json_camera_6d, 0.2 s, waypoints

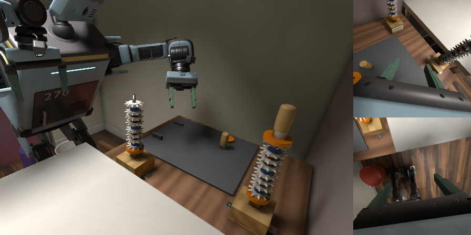R -387 -75 561, -7 90 43, -56 32 -76, 110. L 23 -46 681, 5 94 -33, -99 -1 -17, 66. Base. Camera 1208, 7 -90 -43
{"right": {"position": [-0.387, -0.075, 0.561], "rotation": [0.825, 0.296, -0.481, -0.560, 0.320, -0.764], "gripper": 0.110}, "left": {"position": [0.023, -0.046, 0.681], "rotation": [0.161, -0.333, -0.929, -0.986, -0.009, -0.167], "gripper": 0.066}, "base": [0.000, 0.000, 0.000]}

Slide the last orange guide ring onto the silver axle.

{"right": {"position": [-0.387, -0.075, 0.561], "rotation": [0.825, 0.296, -0.481, -0.560, 0.320, -0.764], "gripper": 0.110}, "left": {"position": [0.068, -0.032, 0.711], "rotation": [0.195, -0.330, -0.924, -0.976, 0.029, -0.216], "gripper": 0.066}, "base": [0.000, 0.000, 0.000]}
